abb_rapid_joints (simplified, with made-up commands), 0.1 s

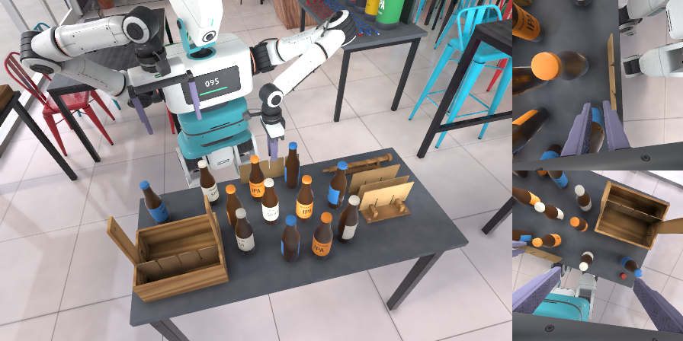R joints 154 37 -113 102 -38 99 -121, 334 -165 453, 0 0 -100, 0 -100 0, 128. L joints 125 36 -125 133 -77 62 -12, 314 141 168, 1 -1 -100, -99 13 -1, 20. Torso joints 353. Base. Camera 1042 -186 936, -65 23 -73, 40 91 -7
T_ROB_R: MoveAbsJ [154.0,36.5,-113.3,101.8,-38.4,99.3,-121.2], v10, fine, tool0;
T_ROB_R: g_MoveTo 128.0;
T_ROB_L: MoveAbsJ [125.5,36.1,-124.8,133.4,-76.8,62.1,-12.0], v10, fine, tool0;
T_ROB_L: g_MoveTo 19.8;
Set_torso [352.8];
Set_base [0.0,0.0,0.0];

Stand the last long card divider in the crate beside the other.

T_ROB_R: MoveAbsJ [154.0,36.4,-113.3,101.6,-38.4,99.5,-121.2], v10, fine, tool0;
T_ROB_L: MoveAbsJ [125.3,34.2,-126.3,138.3,-79.9,59.7,-8.4], v300, fine, tool0;
Set_torso [351.6];
